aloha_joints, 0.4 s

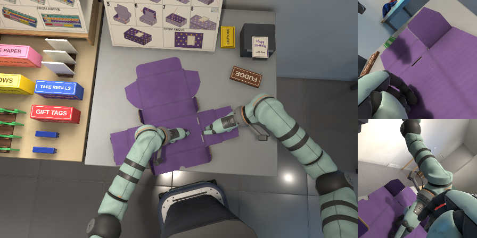R joints 30 36 -25 94 115 -86 -35, 436 -118 909, 0 28 -96, 1 96 28, 18, tips 13 18 91, 14 61 91, 5 36 62. L joints 39 13 -39 68 78 -72 -29, 460 -5 777, 1 0 -100, -14 99 0, 13, tips 12 -20 88, 15 -56 88, 5 -37 61. Torso joints 304. Base. Camera 350 17 1745, 18 -4 -98, -24 -97 0
[0.676, 0.219, -0.686, 1.188, 1.367, -1.250, -0.515, 0.16, 0.012, -0.020, 0.088, 0.015, -0.056, 0.088, 0.005, -0.037, 0.061, 0.530, 0.636, -0.432, 1.634, 2.008, -1.504, -0.617, 0.22, 0.013, 0.018, 0.091, 0.014, 0.061, 0.091, 0.005, 0.036, 0.062, 0.304, 0.000, 0.000, 0.000]

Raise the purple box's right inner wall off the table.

[0.673, 0.206, -0.686, 1.146, 1.364, -1.228, -0.551, 0.20, 0.014, -0.019, 0.091, 0.014, -0.059, 0.091, 0.005, -0.037, 0.061, 0.428, 0.679, -0.296, 1.465, 2.226, -1.610, -0.869, 0.22, 0.013, 0.018, 0.091, 0.014, 0.061, 0.092, 0.005, 0.037, 0.062, 0.303, 0.000, 0.000, 0.000]
